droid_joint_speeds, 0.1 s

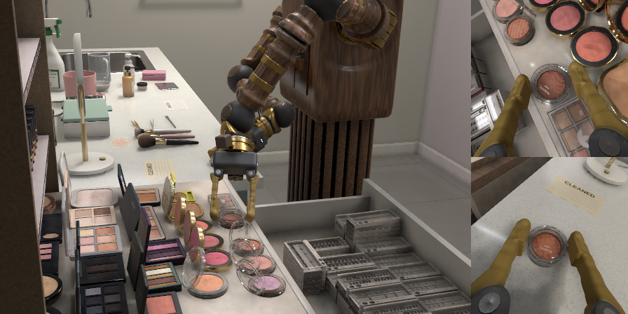R joints 47 -12 82 84 -18 83 89, 413 208 -7, 87 26 -42, 29 -96 0, 51. L joints 119 44 7 91 59 50 136, 483 593 24, 22 68 -70, 95 -31 0, 52. Torso joints 501. Camera 751 1584 515, -25 -91 -34, -97 26 2

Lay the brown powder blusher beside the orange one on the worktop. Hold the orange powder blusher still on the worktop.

[0.00, 0.00, 0.00, 0.00, 0.00, 0.00, 0.00, 0.54, 0.00, 0.00, 0.00, 0.00, 0.00, 0.00, 0.00, 0.53, 0.000]
